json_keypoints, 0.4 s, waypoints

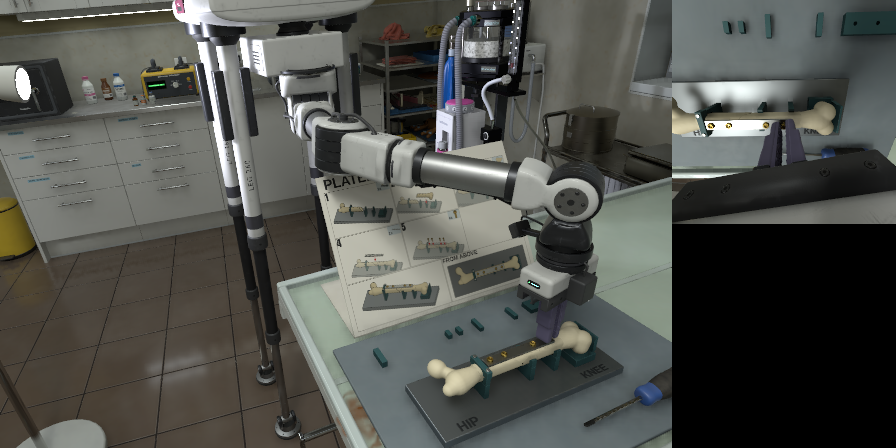R 909 82 92, 0 -1 -100, -13 99 -1, 7. Base. Camera 1256 -398 552, -82 35 -45, 43 90 -7
{"arm": {"points": [909.1, 83.0, 211.7, 910.8, 68.4, 91.9, 907.2, 95.4, 91.6]}, "base": [0.0, 0.0, 0.000]}

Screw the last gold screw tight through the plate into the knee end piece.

{"arm": {"points": [909.2, 82.2, 210.7, 902.6, 73.9, 90.7, 915.3, 89.8, 90.7]}}
